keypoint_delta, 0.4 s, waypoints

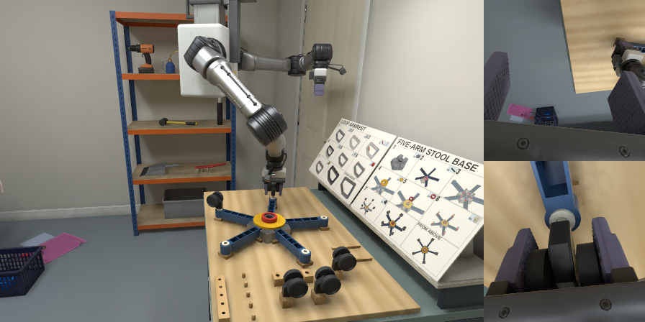R 140 497 1191, 0 100 0, -99 0 17, 49. L 352 94 1403, 0 100 0, -20 0 -98, 94. Base. Camera 1406, 0 29 96, 100 -1 0

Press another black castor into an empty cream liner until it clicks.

R500513500490500502510500499 L500500500
